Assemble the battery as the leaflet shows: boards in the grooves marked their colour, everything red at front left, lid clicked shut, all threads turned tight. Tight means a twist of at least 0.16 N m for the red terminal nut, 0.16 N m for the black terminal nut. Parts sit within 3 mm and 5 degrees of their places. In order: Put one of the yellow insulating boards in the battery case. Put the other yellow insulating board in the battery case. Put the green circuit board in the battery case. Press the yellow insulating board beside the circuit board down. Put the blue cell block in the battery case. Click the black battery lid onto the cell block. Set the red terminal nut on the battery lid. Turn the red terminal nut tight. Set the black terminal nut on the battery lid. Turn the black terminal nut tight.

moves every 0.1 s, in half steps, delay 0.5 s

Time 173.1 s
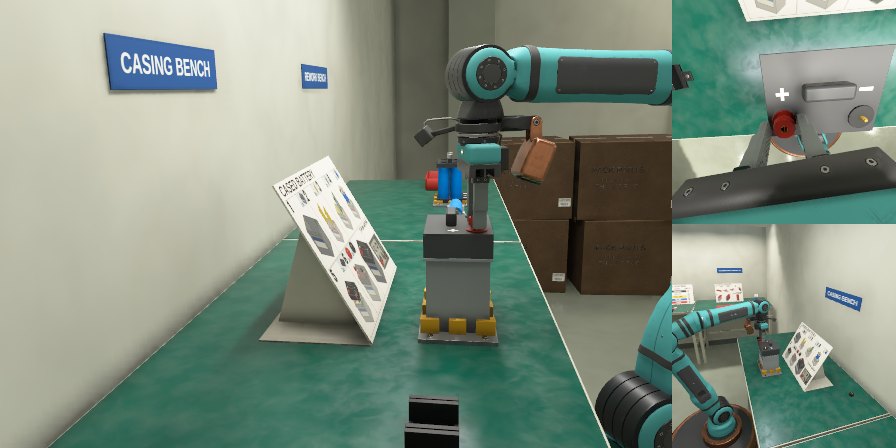C512 R555552481500600500503500600036

R502498499500592500500
R502498499500630500500
R502498499500648500500
R502498499500654500500
R502498499500656500500
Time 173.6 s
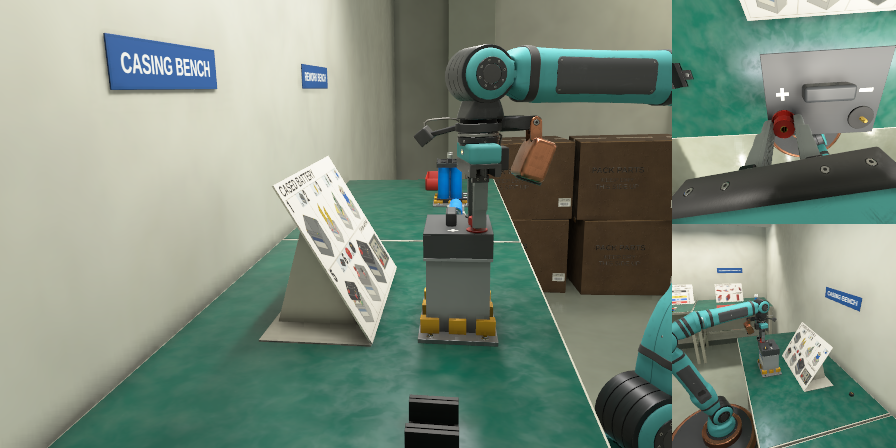C512 R555552481500600500507500600027

R502498499500656500500
R502498499500656500500
R502498499500656500500
R502498499500658500500
R502498499500658500500
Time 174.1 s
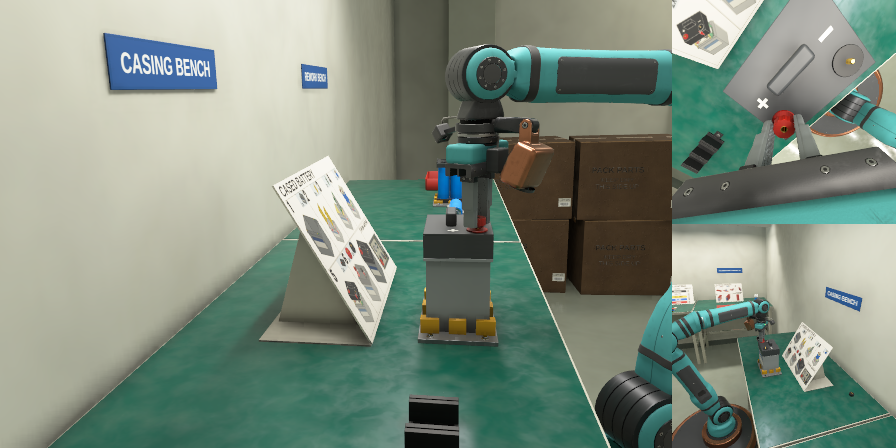C512 R555552481500600500584500554027

R502498499500656500500
R502498499500656500500
R502498499500656500500
R502498499500656500500
R502498499500656500500
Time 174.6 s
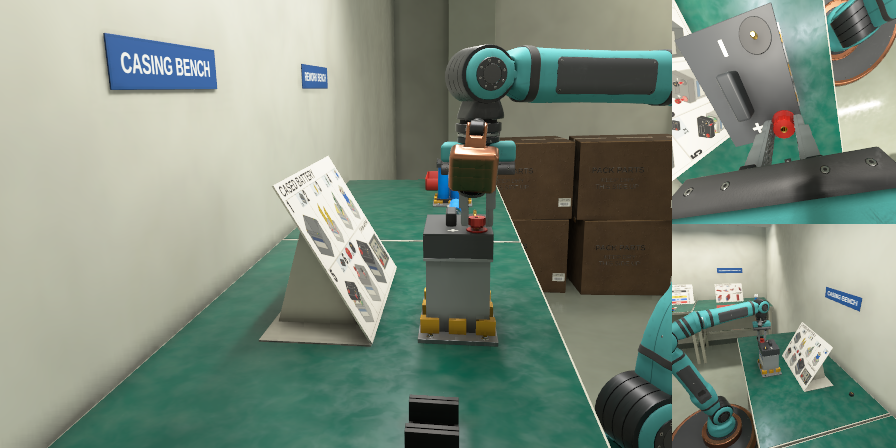C512 R555552481500600500589500454027

R502498499500656500500
R502498499500658500500
R502498499500658500500
R502498499500658500500
R502498499500656500500
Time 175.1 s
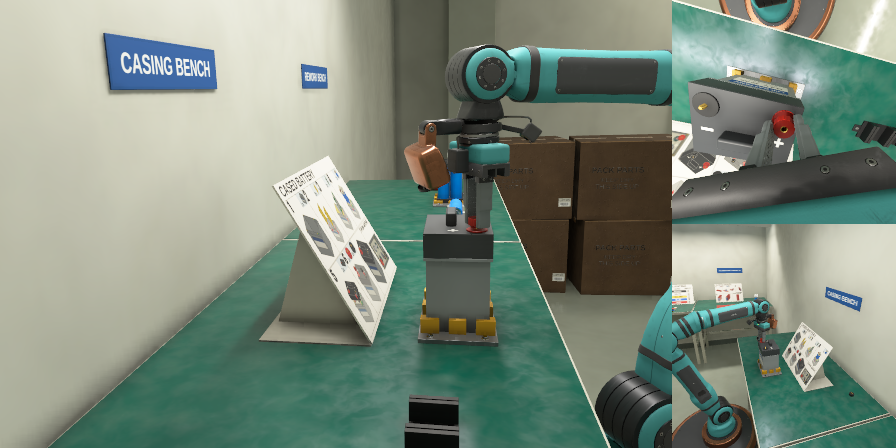C512 R555552481500600500505500400027

R502498499500656500500
R502498499500656500500
R502498499500656500500
R502498499500656500500
R503498501500656500500
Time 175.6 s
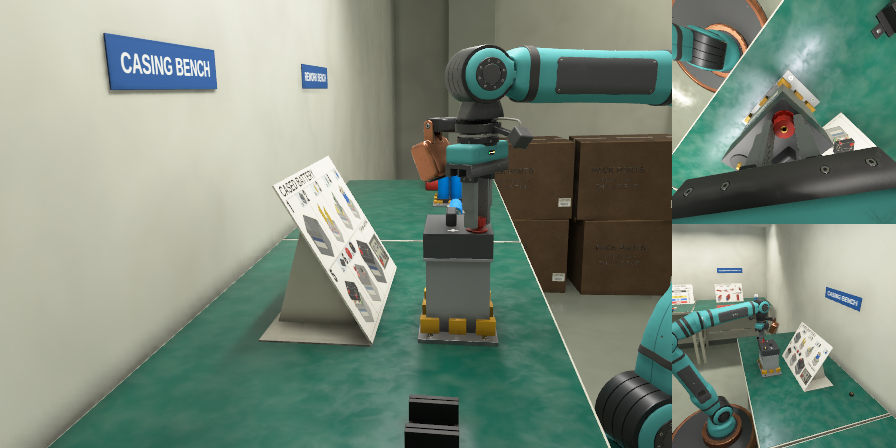C512 R555552481500600500416500446027

R503498501500656500500
R503498501500650500500
R503498501502610499500
R503498501502566499500
hold
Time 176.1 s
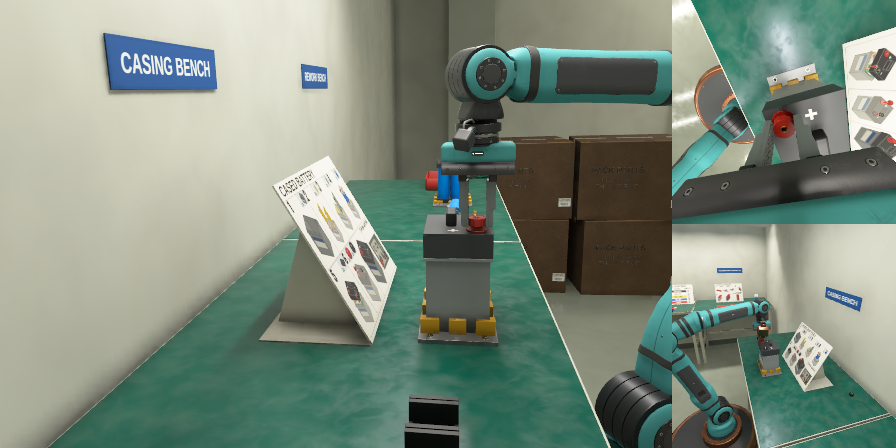C512 R555553481500600500411500545027

R502498499500508500500
hold
hold
R502498499500500500510
R502498499500500500509
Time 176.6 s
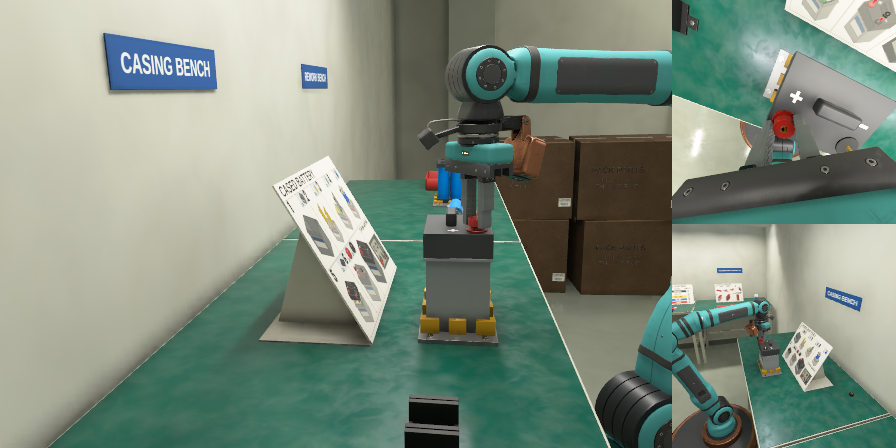C512 R555553481500600500460500592027

hold
hold
R503498501500492500500
R503498501500454500500
R503498501500408500500
R502498499500370500500
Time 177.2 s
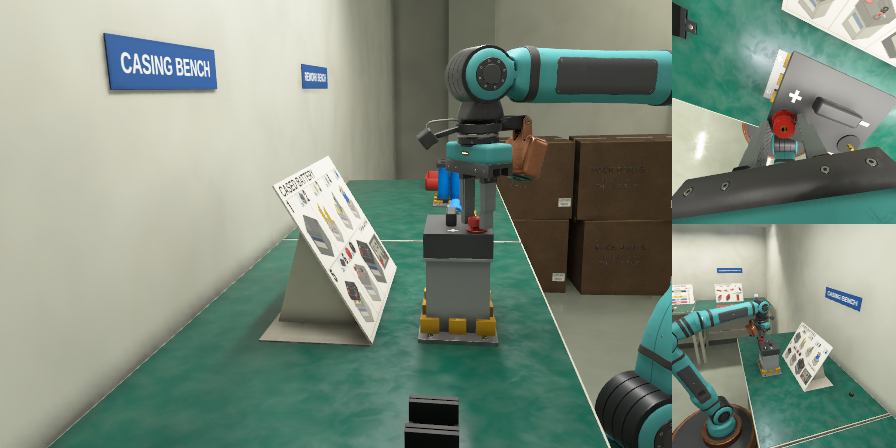C512 R555553481500600500461500592036

R502498499500352500500
R502498499501346502500
R502498499501344502500
R502498499501344502500
R502498499500344500500
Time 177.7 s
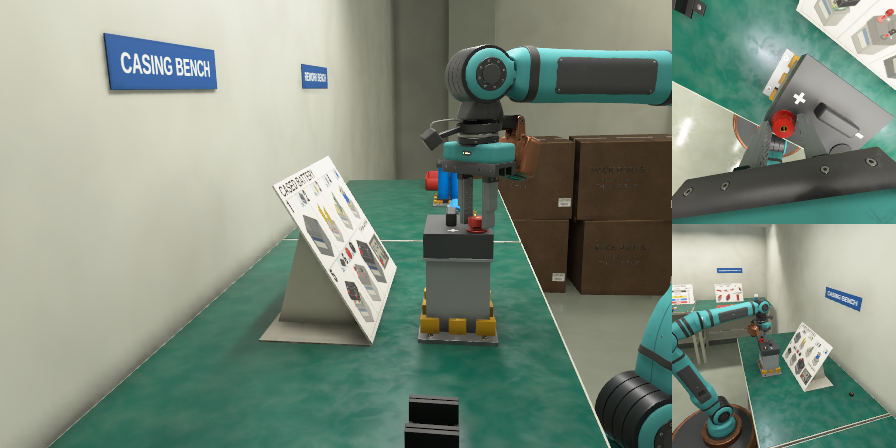C512 R555552481500600500431500572036

R502498499500344500500
R502498499500344500500
R502498499500344500500
R503498501500344500500
R503498501500344500500
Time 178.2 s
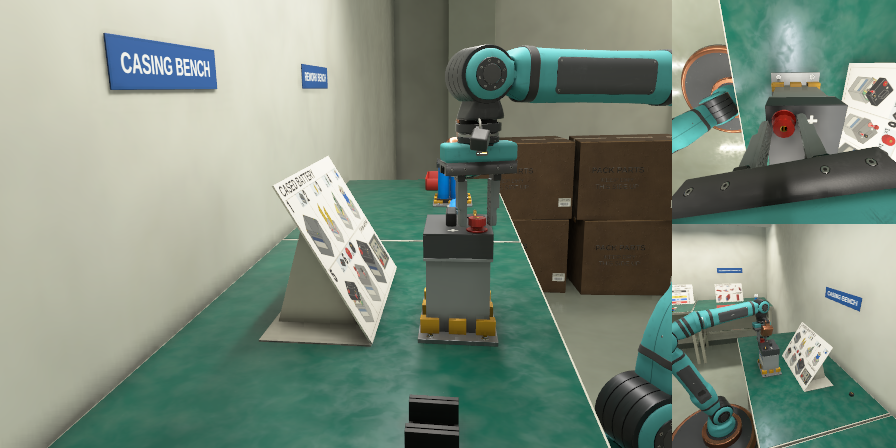C512 R555552481500600500403500478036

R503498501498344501500
R502498499498342501500
R502498499498342501500
R502500499500344500500
R502500499500344500500
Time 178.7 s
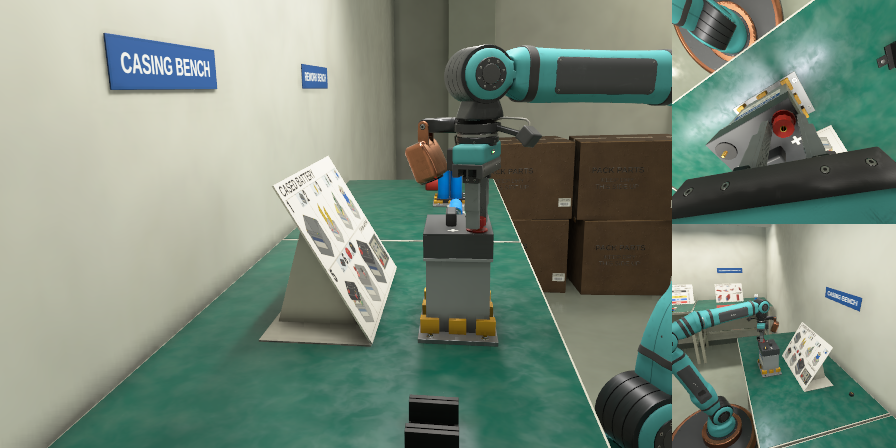C512 R555552481500600500470501405036

R502500499500344500500
R502498499500344500500
R502498499500344500500
R503498501500344500500
R503498501500344500500
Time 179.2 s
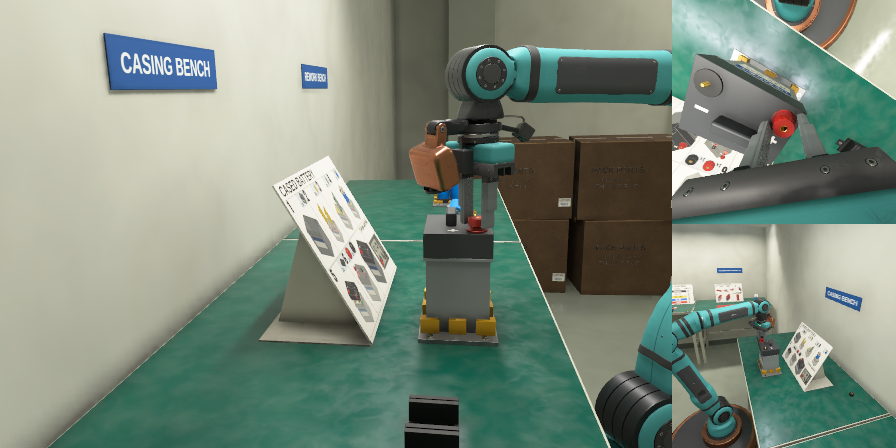C512 R555552481500600500568500426036

R502498499500344500500
R502498499500344500500
R502498499500344500500
R502498499500342500500
R502498499500350500500
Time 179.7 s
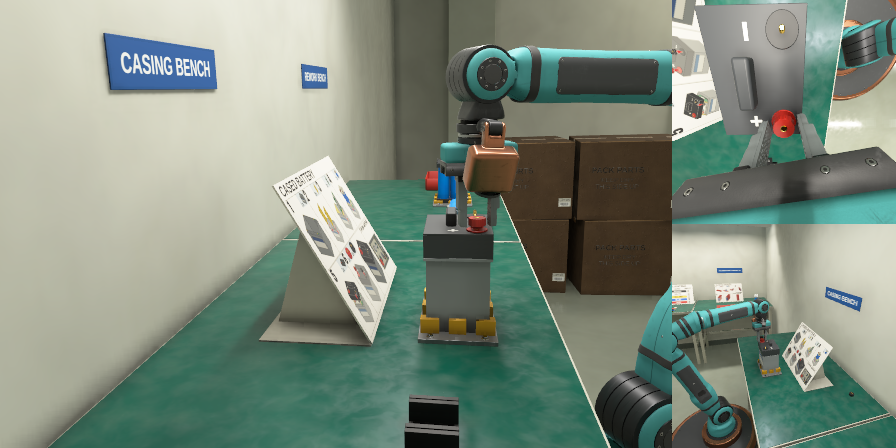C512 R555553481500600500598500521036

R502498499502390499500
R500498500502436499500
hold
R502498499500492500464
hold
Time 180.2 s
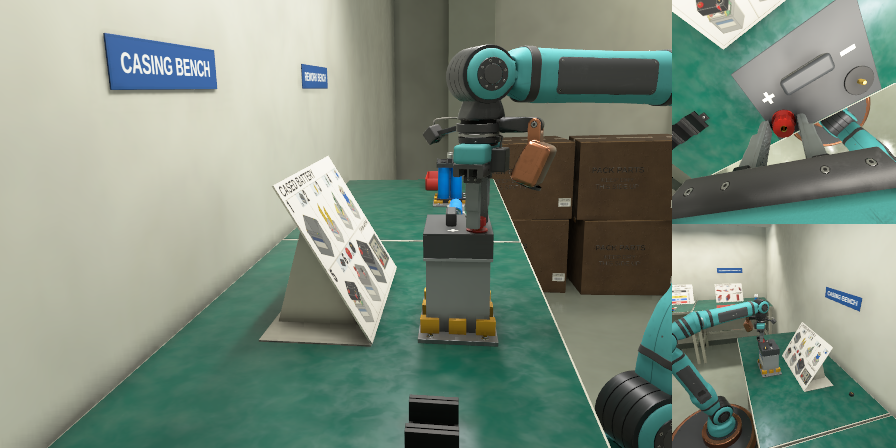C512 R555552481500600500531501595036

hold
hold
R502498499500508500500
R502498499500546500500
R502498499500592500500
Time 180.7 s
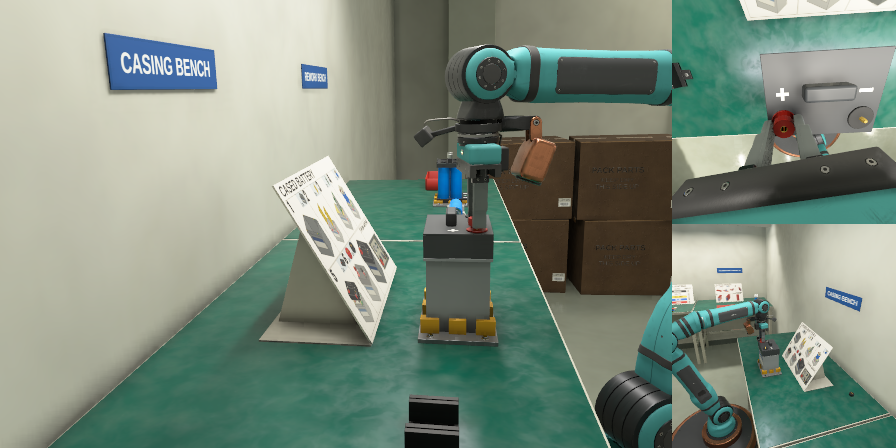C512 R555552481500600500503500600027

R502498499500630500500
R502498499500648500500
R502498499500654500500
R502498499500656500500
R502498499500656500500
R502498499500656500500
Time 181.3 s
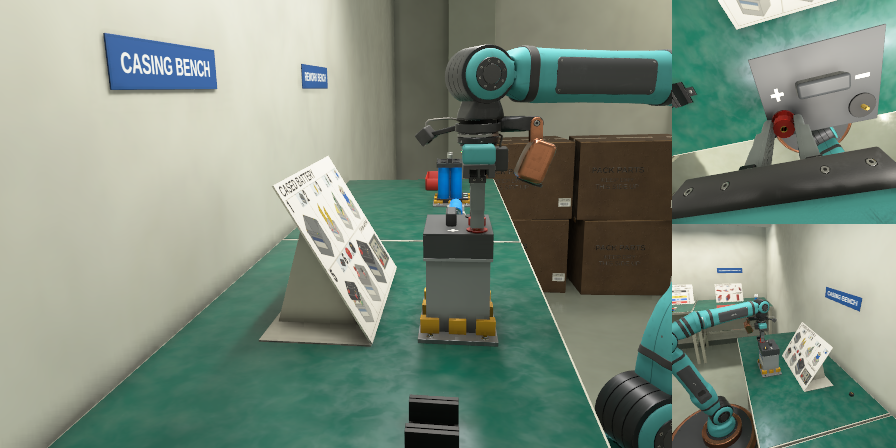C512 R555552481500600500538500593027

R502498499500656500500
R502498499500656500500
R502498499500656500500
R502498499500658500500
R502498499500658500500
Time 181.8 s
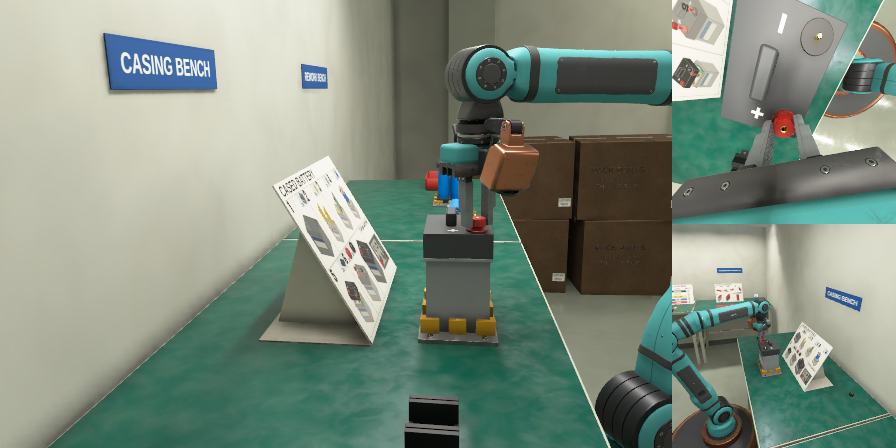C512 R555552481500600500599500515027

R502500499500658500500
R502498499500656500500
R502498499500656500500
R502498499500656500500
R502498499500656500500
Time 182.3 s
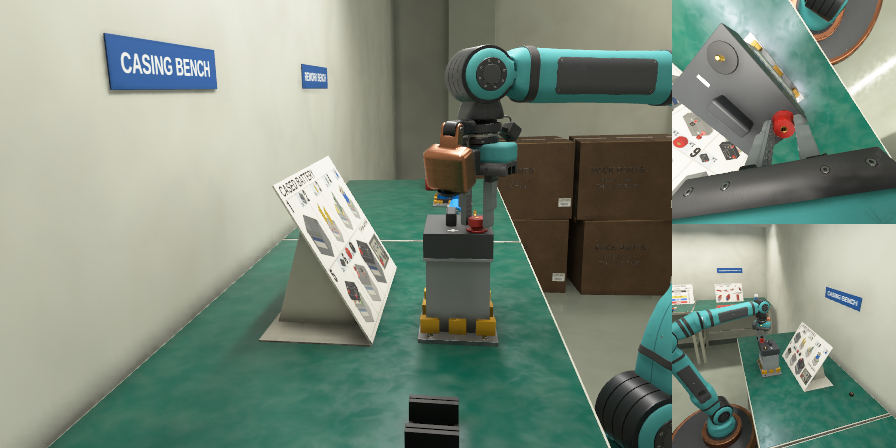C512 R555553481500600500562500422027

R502500499500656500500
R502500499500656500500
R502498499500656500500
R502498499500656500500
R502498499500658500500
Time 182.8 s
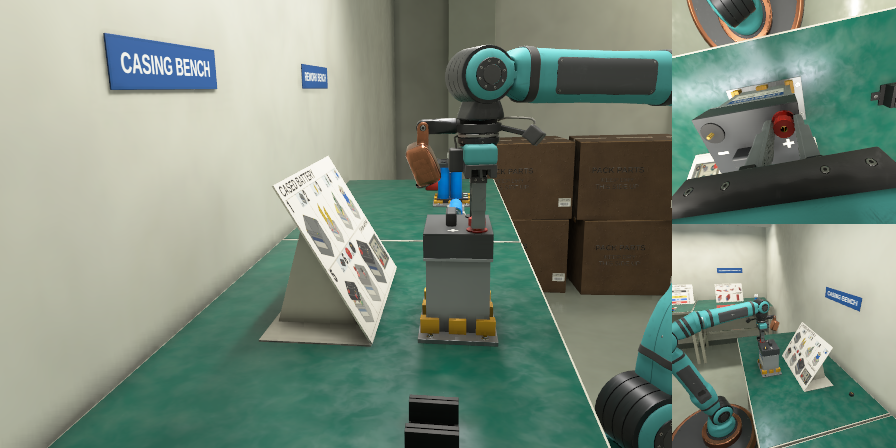C512 R555553481500600500464500407027

R502498499500658500500
R503498501500658500500
R503498501500656500500
R503498501500656500500
R503498501500648500500
